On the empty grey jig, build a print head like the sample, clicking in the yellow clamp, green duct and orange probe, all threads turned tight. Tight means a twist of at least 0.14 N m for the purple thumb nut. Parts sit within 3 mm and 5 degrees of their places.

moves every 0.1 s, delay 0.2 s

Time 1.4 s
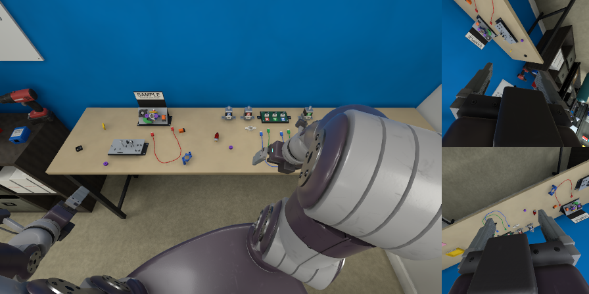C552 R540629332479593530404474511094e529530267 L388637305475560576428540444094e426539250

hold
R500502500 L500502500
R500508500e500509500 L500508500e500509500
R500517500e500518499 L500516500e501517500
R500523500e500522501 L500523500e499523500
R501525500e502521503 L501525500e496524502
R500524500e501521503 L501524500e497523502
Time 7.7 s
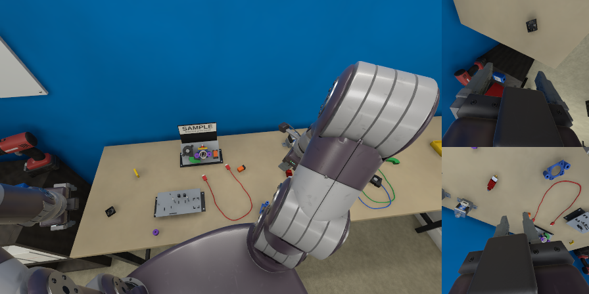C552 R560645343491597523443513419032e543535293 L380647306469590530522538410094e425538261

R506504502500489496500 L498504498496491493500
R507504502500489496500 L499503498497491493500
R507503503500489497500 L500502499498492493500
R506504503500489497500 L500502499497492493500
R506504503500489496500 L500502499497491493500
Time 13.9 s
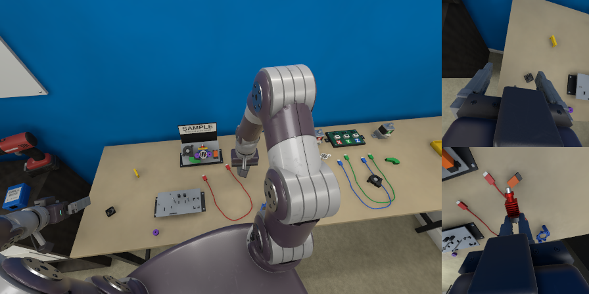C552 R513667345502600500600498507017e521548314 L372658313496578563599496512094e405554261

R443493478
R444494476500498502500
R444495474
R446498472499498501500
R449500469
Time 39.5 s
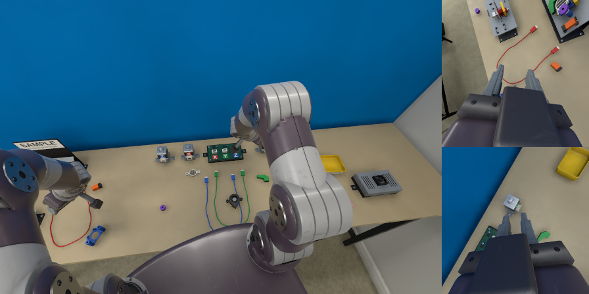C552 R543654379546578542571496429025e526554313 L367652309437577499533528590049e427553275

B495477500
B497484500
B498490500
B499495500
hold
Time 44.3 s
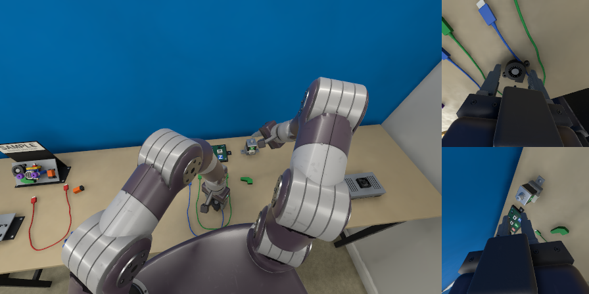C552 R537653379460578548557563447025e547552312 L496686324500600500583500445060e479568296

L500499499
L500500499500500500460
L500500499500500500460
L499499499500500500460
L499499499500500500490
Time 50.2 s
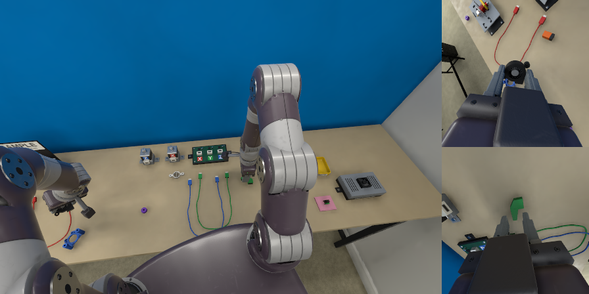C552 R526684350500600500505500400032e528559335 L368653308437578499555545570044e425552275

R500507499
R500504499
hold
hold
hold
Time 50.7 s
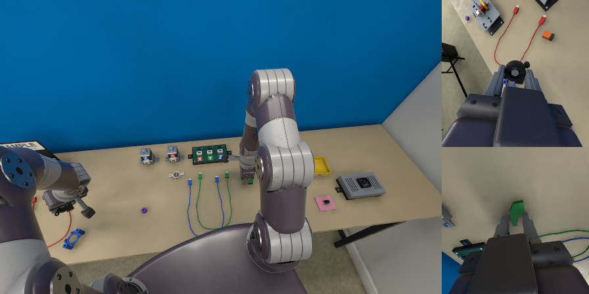C552 R526688350500600500505500400032e527562337 L368653308437578499555545570044e425552275

R501499499501500500468
hold
R500499499500500500500
hold
R500494499
R501485499
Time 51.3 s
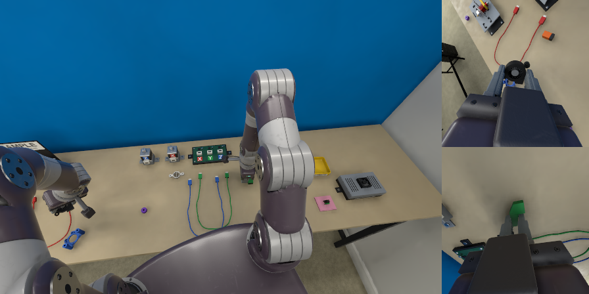C552 R526688350500600501505501400015e527562337 L368653308437578499555545570044e425552275

R503479502502497498500
R506478507505492495500
R508479510506490492500
R508479511507489491500
R508479512507489492500
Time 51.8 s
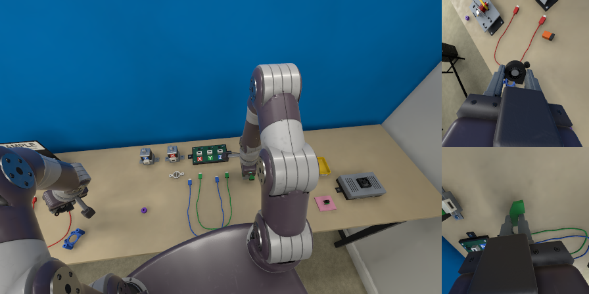C552 R528679352504600506513505401015e527554328 L368653308437578499555545570044e425552275

R512475518508485488500
R522467532511476478500
R528462543511471470500
R528462544509474468500
R522467536506480473500
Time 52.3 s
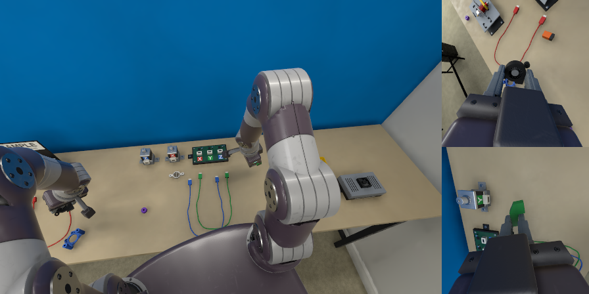C552 R536665364526593527548511413015e526551315 L368653309437578499555545571044e425552275

R515476523503488483500
R509487511501495491500
hold
R501498500
R500499499
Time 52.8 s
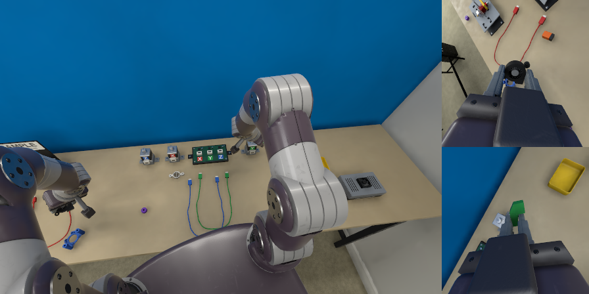C552 R544653379547578542570497429015e525551314 L368653308437578499555545570044e425552275

hold
B501501500
B502506502
B505514504
B508522506
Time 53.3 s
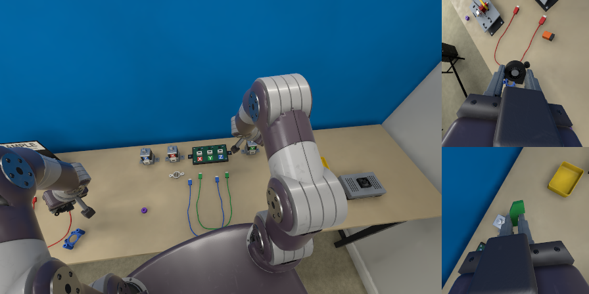C552 R544653379547578542570497429015e525551314 L367652308437578499555545570044e424552275

B511529508
B514535510
B516541512
B518547514
B520553515
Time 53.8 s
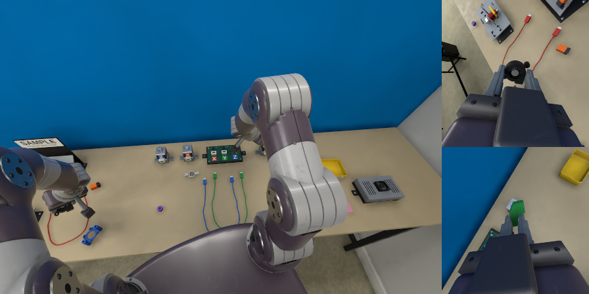C552 R544653379547578542570496429015e525551315 L367653308437578499555545570044e424552275

B521557516
B522560517
B523563518
B524565519
B524565519
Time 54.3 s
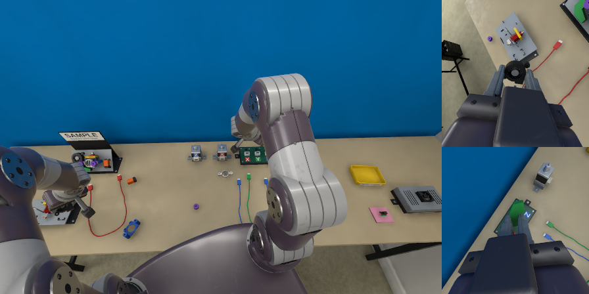C552 R544653379547578542570496429015e525551315 L368653308437578499555545570044e425552275

B524565519
B524564519
B524562518
B522560517
B521556516
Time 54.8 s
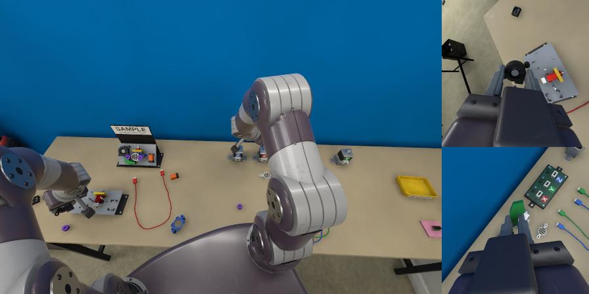C552 R545653379547577542570496429015e530551314 L368653308437578499555545570044e429552275

B519551515
B517546513
B516541512
B514534510
B511528508
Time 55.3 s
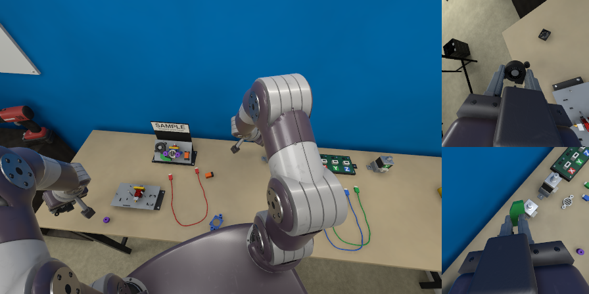C552 R545652379547577542570496429015e528551314 L368653308437578499555545571044e428552275

B507521506
B504513504
B502505502
hold
hold
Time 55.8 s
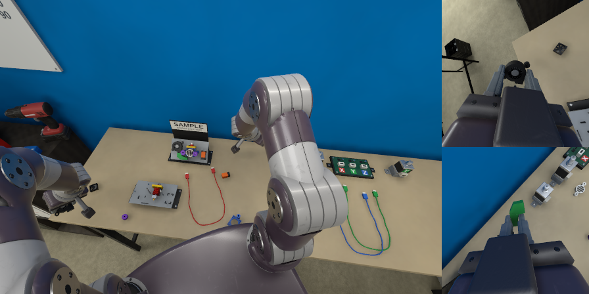C552 R545652379547577542570496429015e527551315 L368653309437578499555545571044e426552275

hold
hold
hold
hold
hold
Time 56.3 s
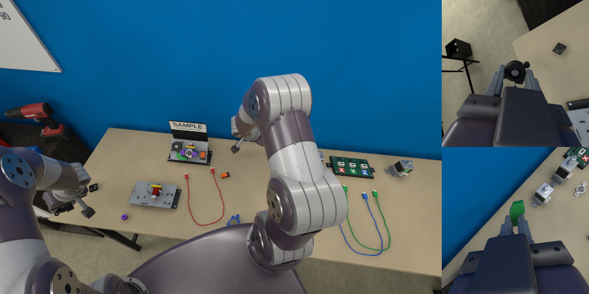C552 R544653379547577542570496429015e525551315 L368653309437578499555545570044e425552275

hold
L507501503499502498500
L516503509498505496500
L530504517494510490500
L542505523489516484500
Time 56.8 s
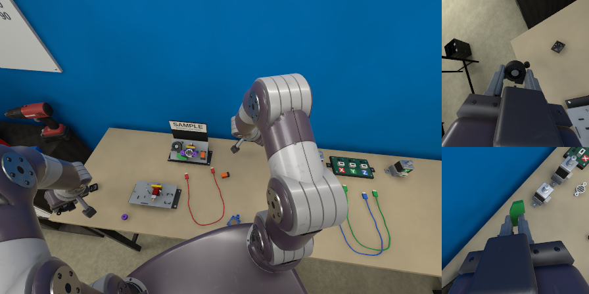C552 R544653379547577542570496429015e525551315 L373654312441581500561544566044e426552276

L550506527484521480500
L554506528482525478500
L556506530485527476500
L556508530490528476500
L554514530498528477500
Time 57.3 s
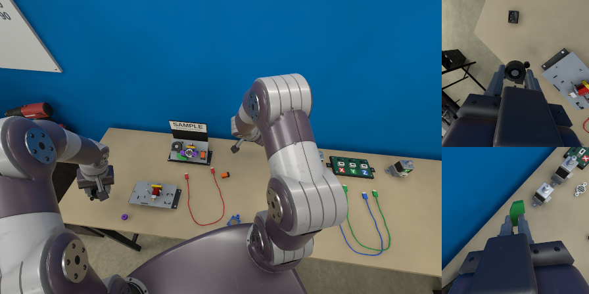C552 R544653378547578542570496429015e525551314 L398657325470595493592531526044e430550287

L549520528504526478500
L532527517505518485500
L513531507504509492500
L504526502
L501516499
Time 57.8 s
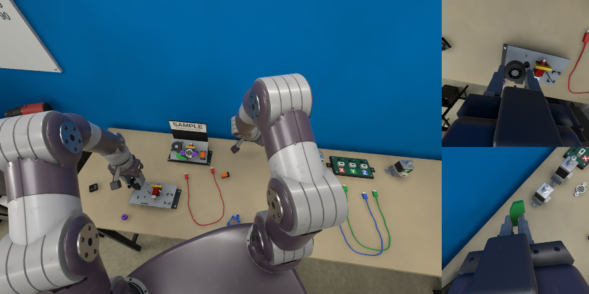C552 R544653378547578542570496429015e525551314 L418670337499600499599501488044e430558297

L500507499
hold
hold
hold
hold
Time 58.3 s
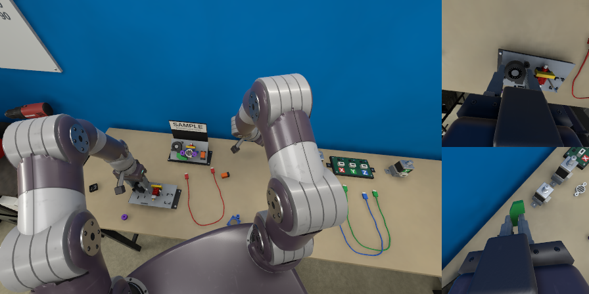C552 R544653378547578542570496429015e525551314 L418674337499600500599501487044e429560299

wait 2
L499499498
L498500498
L498501498
L499502499
L500502499
L501502499
L501503498
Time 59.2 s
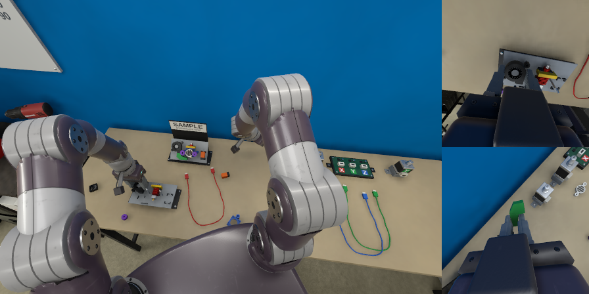C552 R544653378547578542570496429015e525551314 L418675337499600500599501487044e429561299

L500503499
L500503499
L500503499
L500503499
L500503499
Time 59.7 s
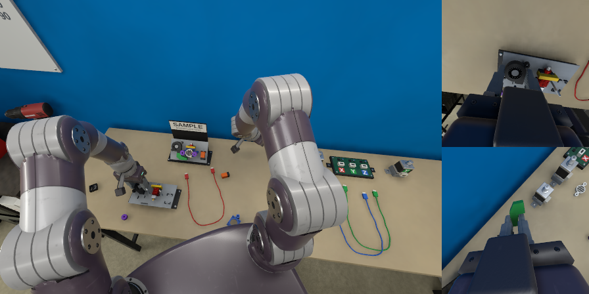C552 R544653378547578542570496429015e525551314 L418677337499600500599501487044e429563300

L500503499
L500502499
L500499499
hold
hold
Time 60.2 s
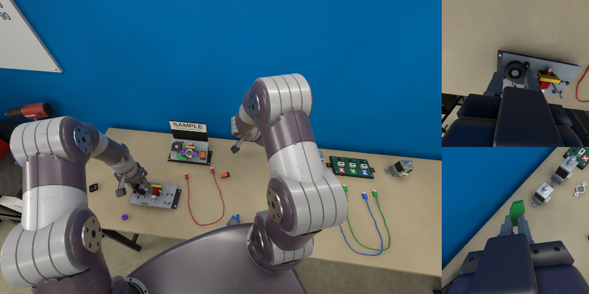C552 R544653379547578542570496429015e525551315 L418678337500600500599500487044e428563301

hold
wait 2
L500499499500500500510
L500499499500500500508
hold
L500495499
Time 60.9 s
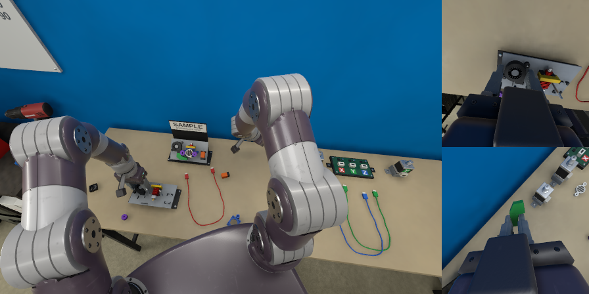C552 R544653378547578542570496429015e525551314 L418678337499600500599501487052e428563300

L500489499
L500481499
L500476499
L500479499
L500485499
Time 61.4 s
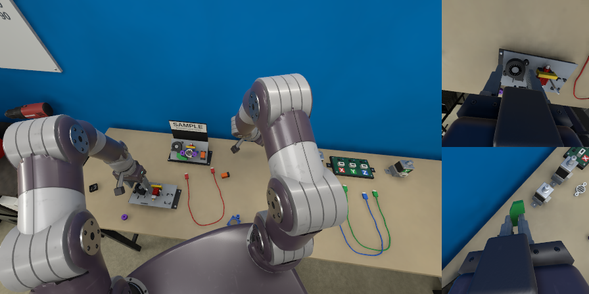C552 R544653378547578542570496429015e525551314 L418672337499600500599501487052e429558297

L500492500
hold
L500499499
hold
R500499498
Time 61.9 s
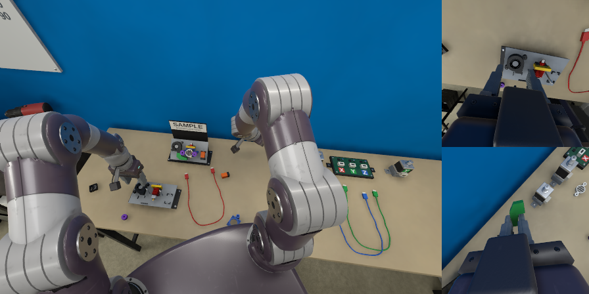C552 R544653378547578542570496429015e525551314 L418667337499600500599501487052e430556295

R495500494499498500500 L495498496501499499500
R488501487498496500500 L488496492503498498500
R476502477496492500500 L475492486508493496500
R465503467494488501500 L463488480514488494500
R455502461490482500500 L455486475519484493500
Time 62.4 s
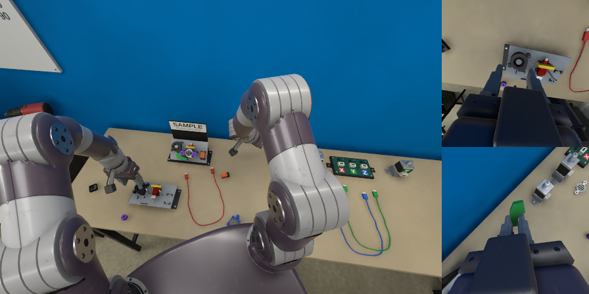C552 R537654371543579543577493436015e523550310 L410665332504600509600497495052e425554290

R450502460485475498500 L451484474522481494500
R447501461483472498500 L450484475523480495500
R447501463483471498500 L450484476523481496500
R446501464483469497500 L453484478521484498500
R445500465484469497500 L460486481516487500500
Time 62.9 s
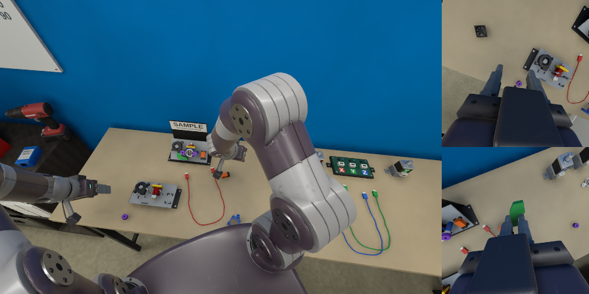C552 R512654353529588539595479477015e516544302 L386657321505588547596482522052e413551268

R444500466484469496500 L471490486511491501500
R444500467485469495500 L483493491506495502500
R444500469485469494500 L492496495
R444501470485469494500
R442503472486468497500
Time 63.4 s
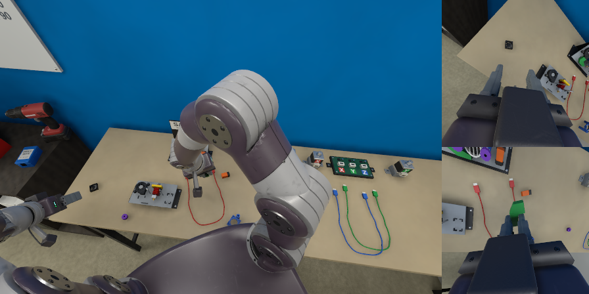C552 R482654335519594527588471539015e503542297 L372653314497578563592478532052e411553259

R440504474487467502500
R439506477487467504500 L502499500
R440510480487467504500
R441517485488469504500
R443524491489472505500
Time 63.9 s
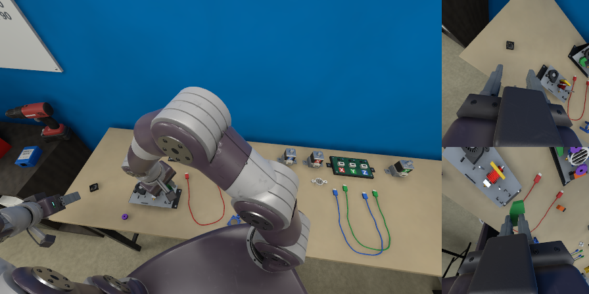C552 R450657322508599513547485587015e488549296 L372653314496578563592478532052e411553259

R454529500492478505500
R467532507494484504500
R482527507497490503500
R494519504499495502500
R499510501
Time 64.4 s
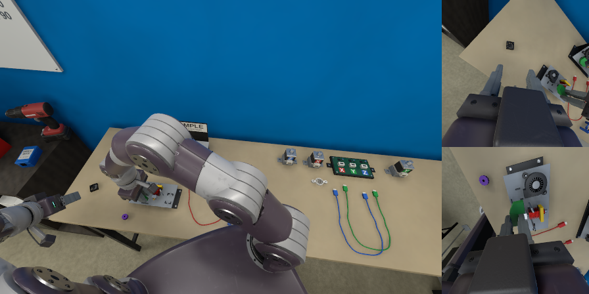C552 R428673322501600500513500599015e474566302 L372653314497578562592478532052e411553258

R500503500
R501500500
hold
hold
hold
hold
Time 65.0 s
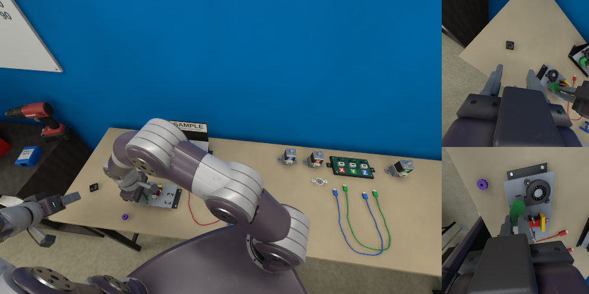C552 R428675323500600500512500599015e472568303 L372653314497578562592478532052e411553259

R502499500 L503498500
hold
L502499499
hold
hold
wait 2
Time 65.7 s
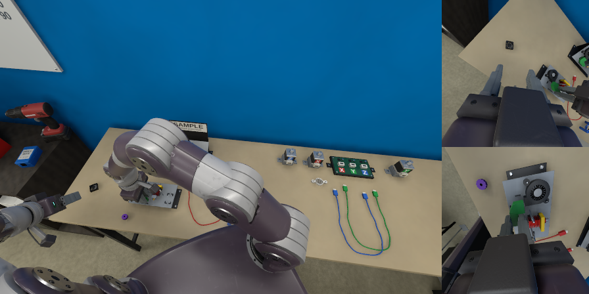C552 R428675323500600500512500599015e473568303 L372653314497578562592478532052e411553259

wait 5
R501501500500501500500
R501503500500502501500
R501503500500502501500
R501503500
R501503500500501500500
R501503499
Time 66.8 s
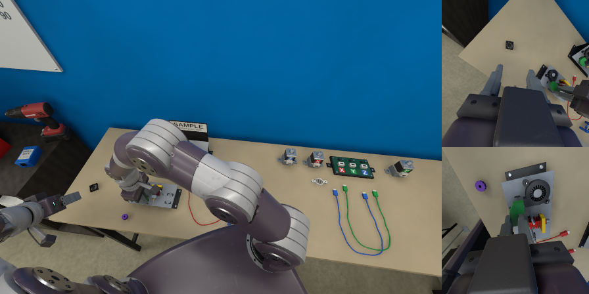C552 R428677323499600500514500599015e472569303 L372653314497578562592478532052e411553259

R501503499
R501503500
R502503500
R502502499
R501502499
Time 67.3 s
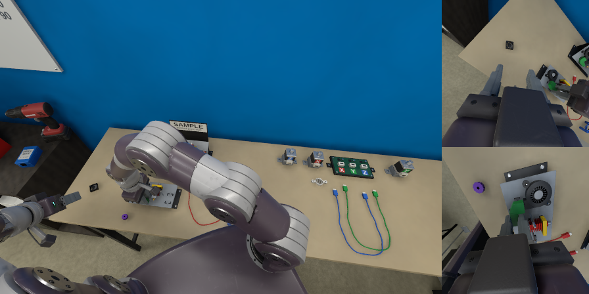C552 R428679323500600500515500599015e471571304 L372653314497578562592478532052e411553259

R501503499
R501503500
R502502499
hold
R501499499
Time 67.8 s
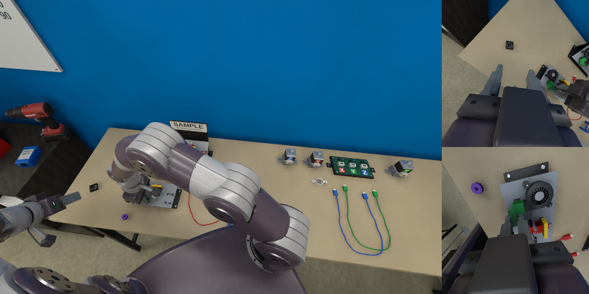C552 R428680323499600500515500599015e471571304 L372653314497578562592478532052e411553259

hold
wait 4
R502501499
R502503499
R502505499
R502507499
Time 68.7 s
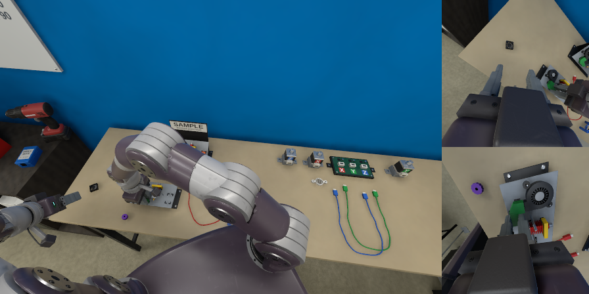C552 R427680323499600500515500599015e471572304 L372653314497578562592478532052e411553259

R502509499
R502511499
R502512499
R502514499
hold
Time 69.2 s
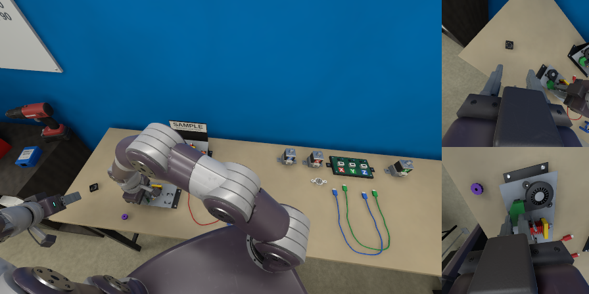C552 R427681324498600501515500599015e470572304 L372653314497578563592478532052e410553259

hold
hold
R502510499
R502506499
R502502499
R502499499
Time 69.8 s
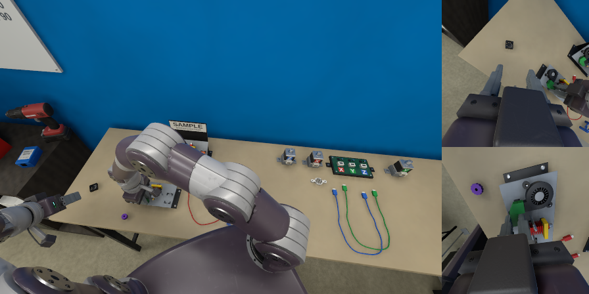C552 R427681324498600501515500599015e470572304 L372653314497578563592478532052e410553259

R502498499
hold
hold
hold
hold
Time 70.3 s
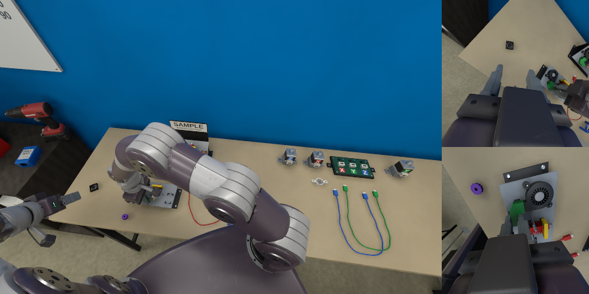C552 R428680323499600500515500599015e471572304 L373653314497578562592478532052e411553258

R502498499500500500510
R502498499500500500505
hold
R501500499
R501496499
R501489499
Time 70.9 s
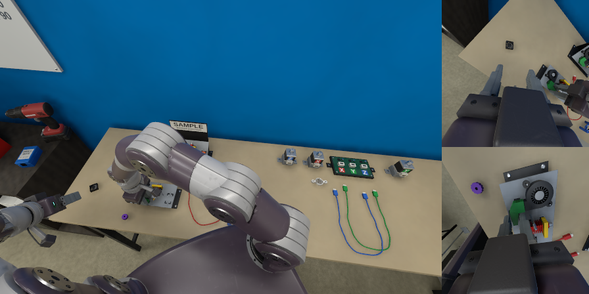C552 R428680323499600500515500599020e471571304 L372653314497578562592478532052e411553259

R501480499
R501472500
R502472500
R501479500
R501488499
